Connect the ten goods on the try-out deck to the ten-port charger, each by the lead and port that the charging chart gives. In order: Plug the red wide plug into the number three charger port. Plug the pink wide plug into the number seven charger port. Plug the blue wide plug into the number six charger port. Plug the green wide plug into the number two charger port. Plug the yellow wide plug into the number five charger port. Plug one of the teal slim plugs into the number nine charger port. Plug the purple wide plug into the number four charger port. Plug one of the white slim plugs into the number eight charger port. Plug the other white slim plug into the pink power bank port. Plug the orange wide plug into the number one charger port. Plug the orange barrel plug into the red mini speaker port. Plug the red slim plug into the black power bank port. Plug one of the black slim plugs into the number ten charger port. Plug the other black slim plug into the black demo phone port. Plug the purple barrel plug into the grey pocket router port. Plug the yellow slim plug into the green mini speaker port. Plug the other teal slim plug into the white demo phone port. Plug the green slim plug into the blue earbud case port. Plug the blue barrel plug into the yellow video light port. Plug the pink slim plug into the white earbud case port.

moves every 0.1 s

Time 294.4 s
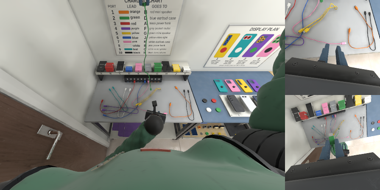C555 R501527374500598521600500500015e621502355 L522653324518574565597499475021e428684229 E491554

hold
hold
hold
hold
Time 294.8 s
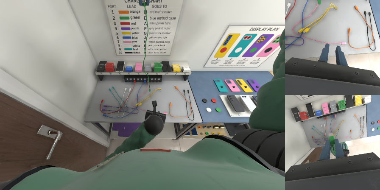C555 R501527374500598521600500500015e621502355 L522653324518574565597499475021e428684229 E491554

hold
hold
hold
hold
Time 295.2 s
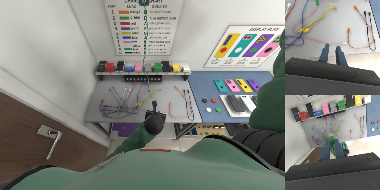C555 R501527374500598521600500500015e621502355 L522653324518574565597499475021e428684229 E491554

hold
hold
hold
hold
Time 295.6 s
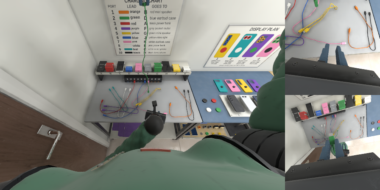C555 R501527374500598521600500500015e621502355 L522653324518574565597499475021e428684229 E491554

hold
hold
hold
hold
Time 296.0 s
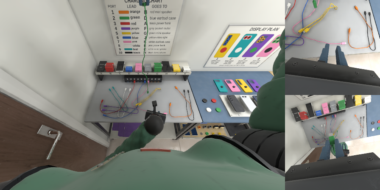C555 R501527374500598521600500500015e621502355 L522653324518574565597499475021e428684229 E491554

hold
hold
hold
hold
